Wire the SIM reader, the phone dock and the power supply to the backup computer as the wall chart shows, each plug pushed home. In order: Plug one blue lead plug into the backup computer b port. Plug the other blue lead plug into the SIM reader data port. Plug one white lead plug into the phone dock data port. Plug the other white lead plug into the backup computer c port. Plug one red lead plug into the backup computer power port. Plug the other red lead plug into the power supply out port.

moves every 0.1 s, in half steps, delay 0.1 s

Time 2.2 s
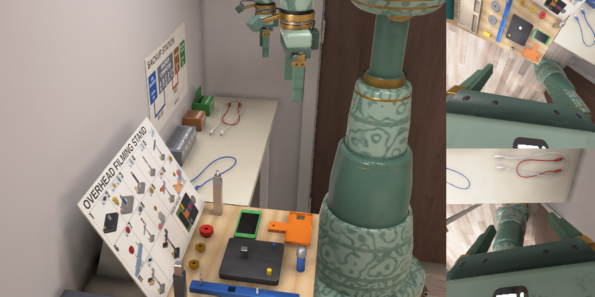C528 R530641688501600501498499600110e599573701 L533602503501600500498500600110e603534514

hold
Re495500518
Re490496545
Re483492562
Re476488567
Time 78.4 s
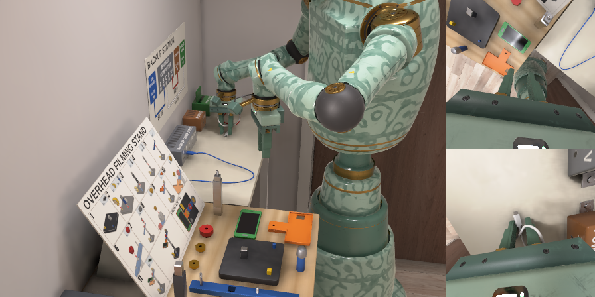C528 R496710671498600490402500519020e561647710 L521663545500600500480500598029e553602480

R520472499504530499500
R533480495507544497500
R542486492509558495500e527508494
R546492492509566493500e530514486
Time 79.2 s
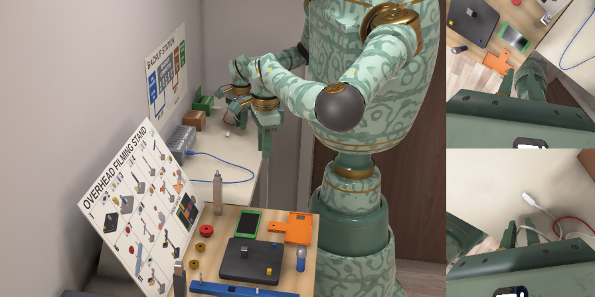C528 R510705670500600500440500580020e570648709 L521663545500600500480500598029e553602480

R534506501500568498500e543512480
R532504503500566500500
R532504501500566500500
R526504500500556500500
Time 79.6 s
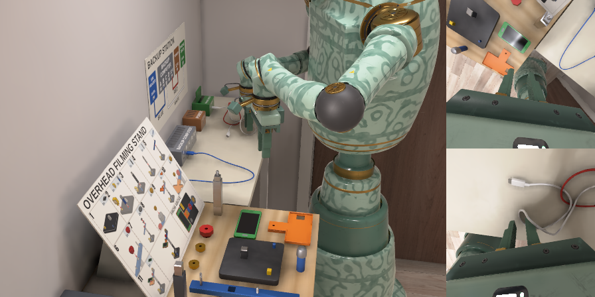C528 R517705670500600500485500599020e579651706 L521663545500600500480500598029e553602480

R518504501500540498500
R510502499500522498500
hold
R502500500
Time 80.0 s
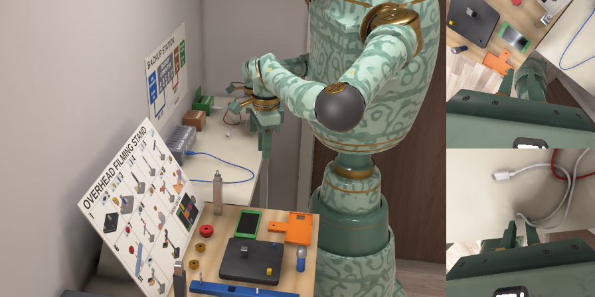C528 R520706670501600500510500599020e585652702 L521663545500600500480500598029e553602480

R502500500500500500500
hold
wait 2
R500488500500500500507
R500474500
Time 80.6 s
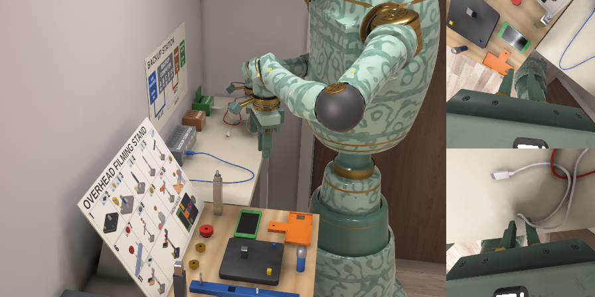C528 R521706670501600500510500599020e585652702 L521663545500600500480500598029e553602480

R500458500
R498446500500496500500e486496510
R490446501500484500500e475494517
R482456499500470500500e462492523
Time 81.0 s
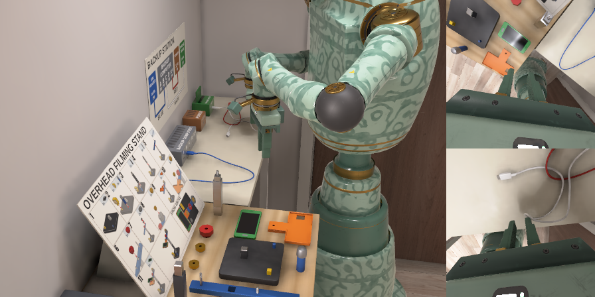C528 R520697670500600500508500600027e583651704 L521663545500600500480500598029e553602480

R472474500500452500500e452492521
R462486499500438500500e449494515
R458494500500432500500e448496509
R458496500500430500500e453496505
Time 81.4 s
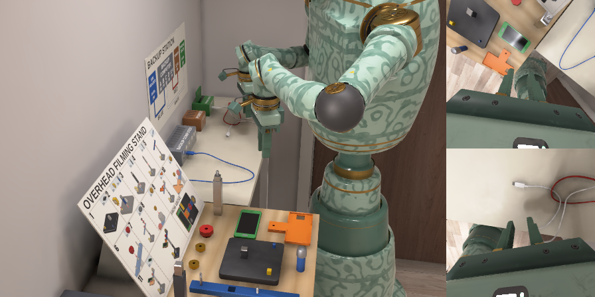C528 R513692669500600500472500596027e575650708 L521663545500600500480500598029e553602480

R459502502500430500500e460498500
R461508503500430500500e468500495
R467518503500430502500e477504493
R469524506500430502500e483504493
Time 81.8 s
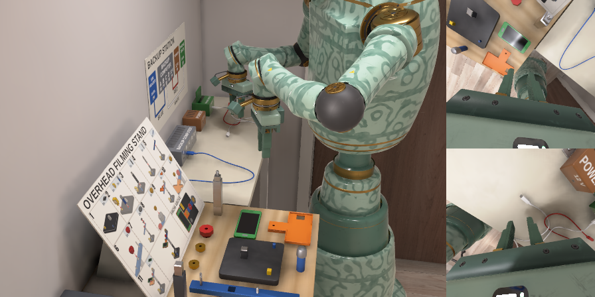C528 R505693670501600500429500570027e566649708 L521663545500600500480500598029e553602480

R471528508500432502500e485504494
R473526506500438502500e485502494
R481520503500452502500e488500496
R489512505500468500500e492500499
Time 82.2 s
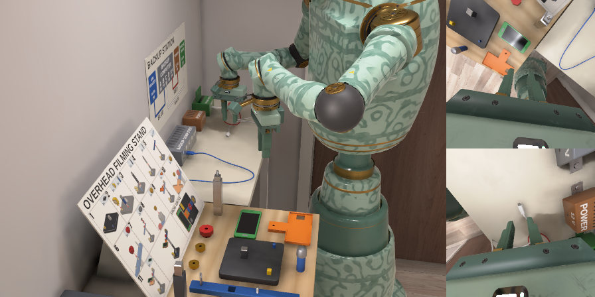C528 R499699671500600500405500531027e562650707 L521663545500600500480500598029e553602480

R493506503500484500500e496500499
hold
hold
hold
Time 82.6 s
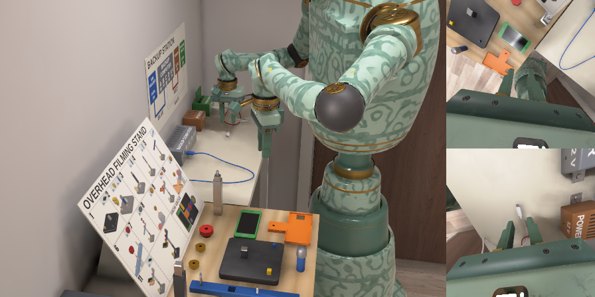C528 R498700672501600500402501521027e561650706 L521663545500600500480500598029e553602480

hold
hold
R502498500500490502492
R504498501501480504500
R508498499501466508500
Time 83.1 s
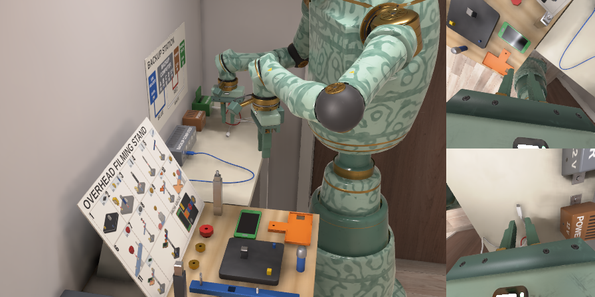C528 R498700672500600500401500516019e561650707 L521663545500600500480500598029e553602480

R510498499500454512500
R510496499500446512500
R508496499498448512500e523486520
R506498501499460510500e520490515
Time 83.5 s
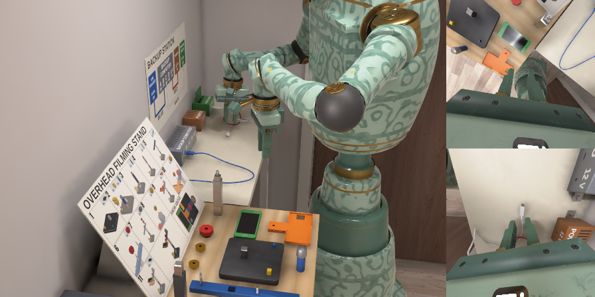C528 R500699672492600499402492483019e564647710 L521663545500600500480500598029e553602480

R506498501499472506500
R504498501500486502500
hold
hold
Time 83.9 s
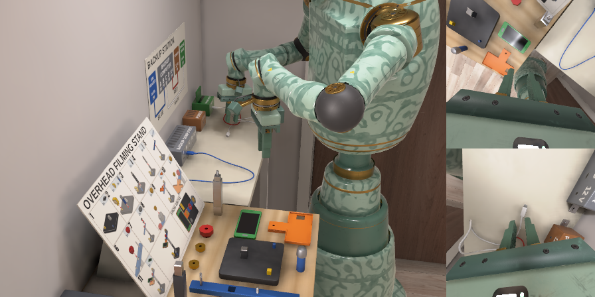C528 R501699672489599497406489467019e567646713 L521663545500600500480500598029e553602480

R493524493
R488544488
R491548491
R497536495500500502500
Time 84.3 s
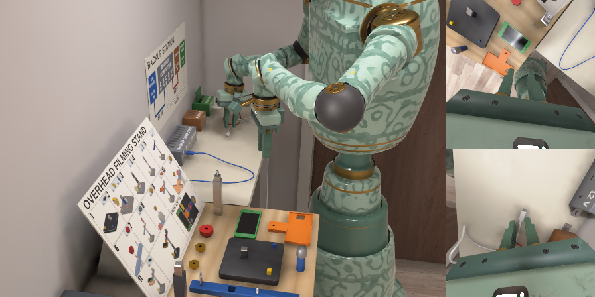C528 R499705670489599497406489467019e566648711 L521663545500600500480500598029e553602480

R500526500
R500518500
R500510500
R498504500e503504492
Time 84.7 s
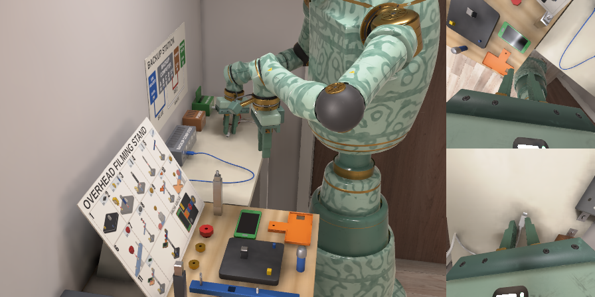C528 R499710670489599497406488467019e567649709 L521663545500600500480500598029e553602480

R498502500
R498502502496498499500
R500502502487496494500
R500502500475496488500
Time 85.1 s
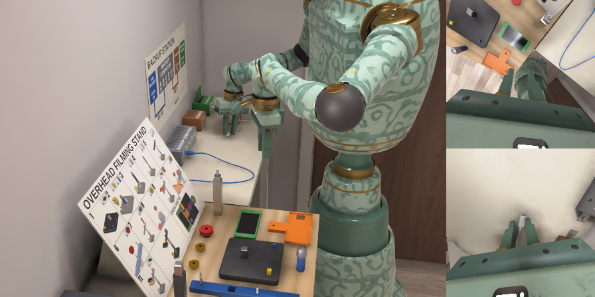C528 R498711670489599494407488466019e567649708 L521663545500600500480500598029e553602480

R500500500468496485500
R500500500470498486500
R500500500481498491500
R500500500
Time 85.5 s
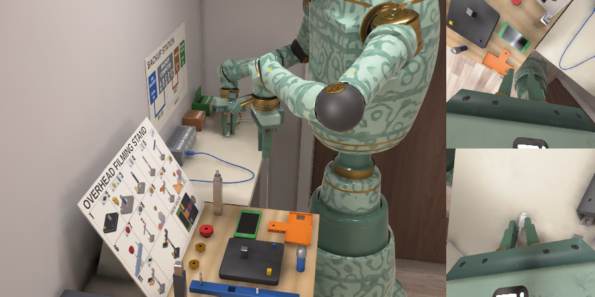C528 R498711670499597474406490466019e565647711 L521663545500600500480500598029e553602480

R500498500498500500500
hold
hold
hold
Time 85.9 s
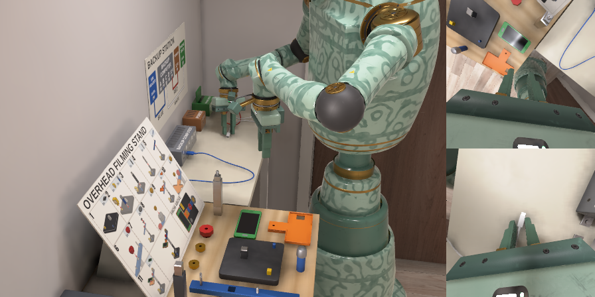C528 R498711670499596472406490466019e565647711 L521663545500600500480500598029e553602480

hold
R502500500500500498497
R500502500501502496500
R500502500503502494500
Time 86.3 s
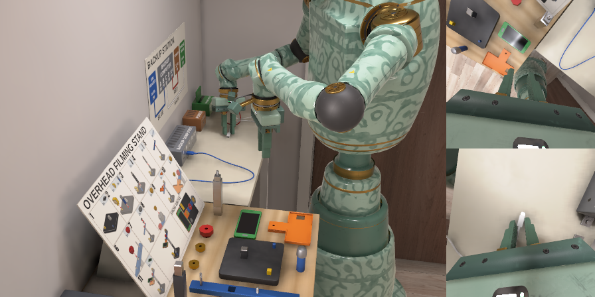C528 R498711670500596473406491466017e565647711 L521663545500600500480500598029e553602480

R500502500503504494497
R500502500503508494500
R500502500501520492497e497508492
R500502498501528492500
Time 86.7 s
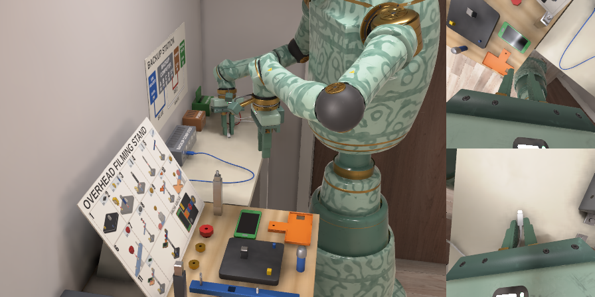C528 R498711670503597474404495471012e563647711 L521663545500600500480500598029e553602480

R498502498501534492497
R498502500503534494500
R498504500505532497500
R498504500508530499500
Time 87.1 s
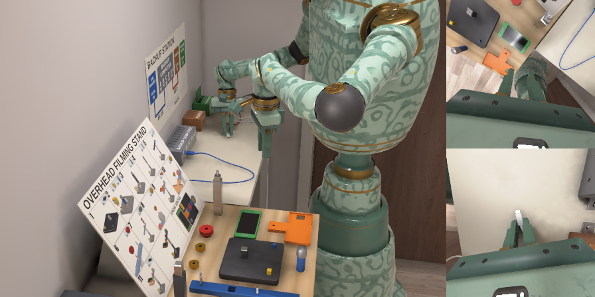C528 R498711670501597475400500494011e563648710 L521663545500600500480500598029e553602480

R498506502514524500500
R498508502516518498500
R500510500518510499500
R500510500516506498500
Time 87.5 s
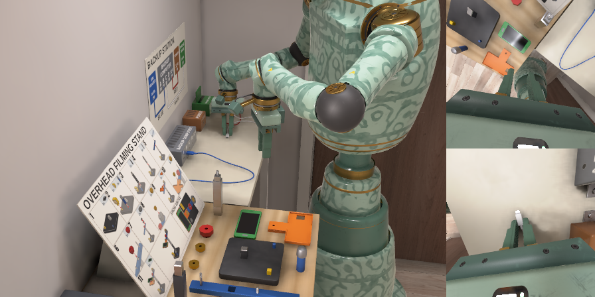C528 R497711670499599484401500510012e564649708 L521663545500600500480500598029e553602480

hold
hold
hold
hold
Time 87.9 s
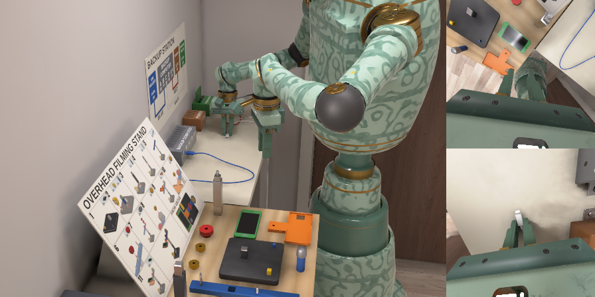C528 R497712670499599490401500512011e562650707 L521663545500600500480500598029e553602480

R500504500500500500494
R498496500500502500494e503504494
R495482495500510500495
R492470489500522500500
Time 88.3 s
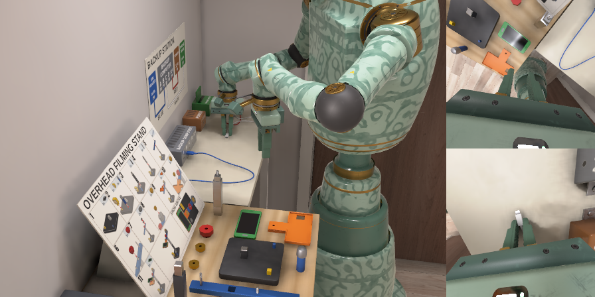C528 R497711670499599490401500513011e562650707 L521663545500600500480500598029e553603480

R485464478500540500500
R478466471500556500500
R473468466500566500500e483520463
R473472466500570500500e482522455
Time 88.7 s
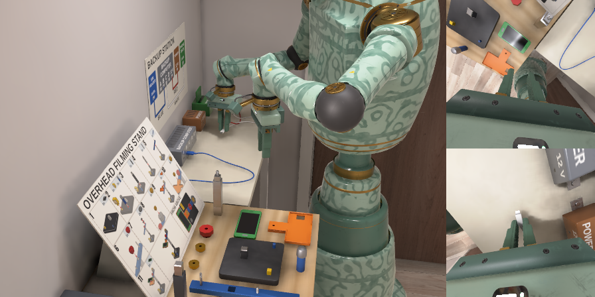C528 R493704665495599491410500544011e560651704 L521663545500600500480500598029e553602480

R473480464500570500500e481524451
R473488464500570500500e481522447
R473496466500570500500e484522443
R473502466500570500500e485520437
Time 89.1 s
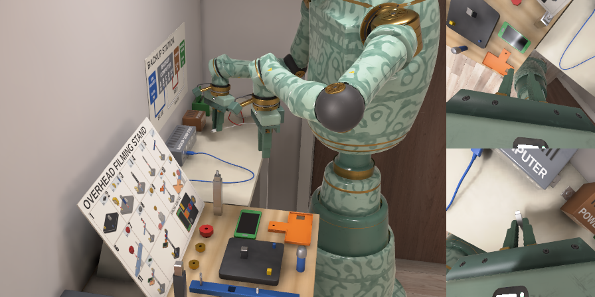C528 R488701657491599494442500582011e557656694 L521663545500600500480500598029e553602480

R473506464498570500500
R473504464500570500500
R475504466500568502500
R476504468500562502500
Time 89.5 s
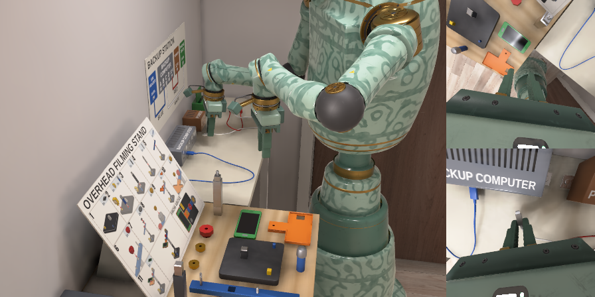C528 R482702650490599499489500599011e553660681 L521663545500600500480500598029e553602480

R483502477500548500500
R488500484500532500500
hold
R498500498
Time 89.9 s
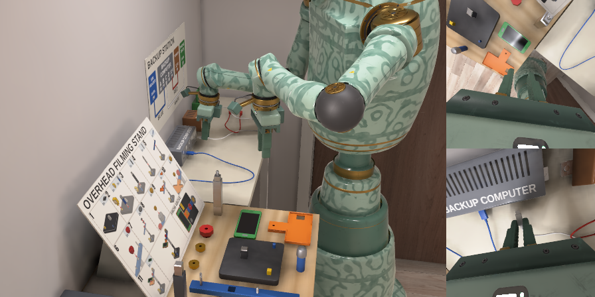C528 R479702646490599502520500598011e551661670 L521663545500600500480500598029e553602480

hold
R500500500500500500500
hold
R500500498
R498500488
R493500475
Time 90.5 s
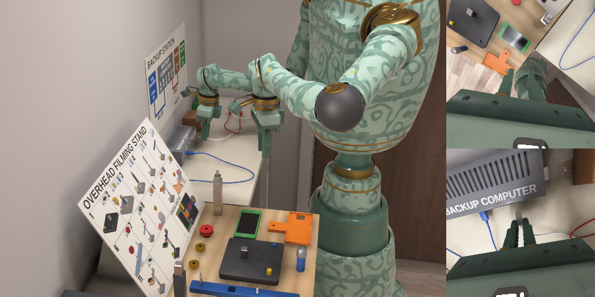C528 R478703645489599502520500598011e551661670 L521663545500600500480500598029e553602480

R489500462
R488504458
R486514468
R487522480
